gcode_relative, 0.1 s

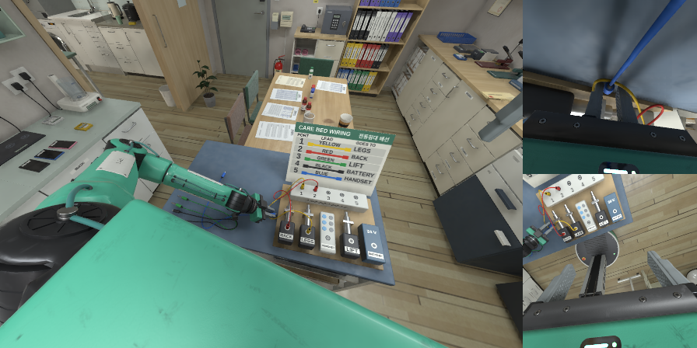R 437 -246 588, 0 0 -100, 0 -100 0, 110. L 455 128 16, 36 -60 -72, 86 51 1, 20. Base. Head 24 52. Camera 123 30 745, 56 25 -79, 41 -91 0

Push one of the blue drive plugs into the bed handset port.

T2 G91 G1 X0.0 Y0.0 Z0.0 A0.2 B0.1 C0.0 S9.5
